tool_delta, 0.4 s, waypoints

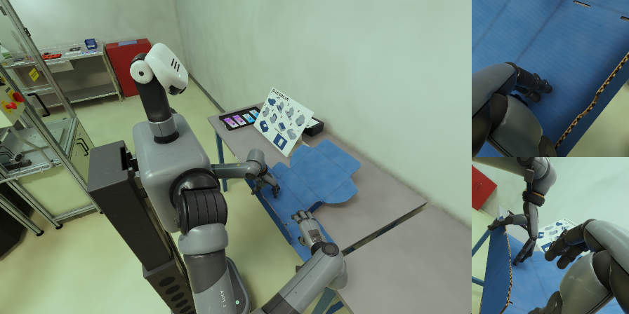R 202 750 455, -7 79 61, -12 -61 78, 65, tips 17 7 124, 27 87 125, 6 89 124, -16 89 121. L 97 821 691, -30 95 -4, -94 -30 -13, 96, tips 17 9 121, 29 -106 123, 6 -107 124, -18 -107 121. Base. Camera 1737, -3 64 77, 100 5 0

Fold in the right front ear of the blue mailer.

R543487510486498505501t500499500i500499500m500500500r500500500 L499496508498500500500t500499500i500501500m500491499r500500500 B500500500
